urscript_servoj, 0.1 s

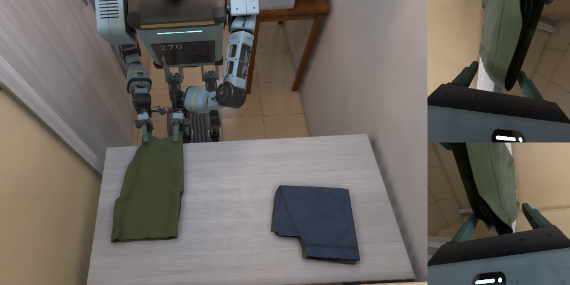R joints -9 9 -11 120 -22 -13 -65, 401 -197 6, 96 14 -25, 25 3 97, 98. L joints 84 -8 -134 95 -10 -104 39, 402 -65 0, 96 -14 -25, -25 3 -97, 86. Torso joints 444. Base. Camera 1022 112 1153, -46 -1 -89, 5 100 -3
servoj([-0.1620, 0.1485, -0.1856, 2.0889, -0.3864, -0.2198, -1.1342]) # right
rq_move(28) # right
servoj([1.4654, -0.1401, -2.3388, 1.6596, -0.1783, -1.8222, 0.6758]) # left
rq_move(56) # left
set_torso([0.444])
set_base([0.000, 0.000, 0.0000])

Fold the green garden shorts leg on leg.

servoj([-0.1641, 0.1579, -0.1824, 2.0967, -0.3813, -0.2234, -1.1306]) # right
rq_move(76) # right
servoj([1.4504, -0.1201, -2.3143, 1.6700, -0.2086, -1.8233, 0.6454]) # left
rq_move(99) # left
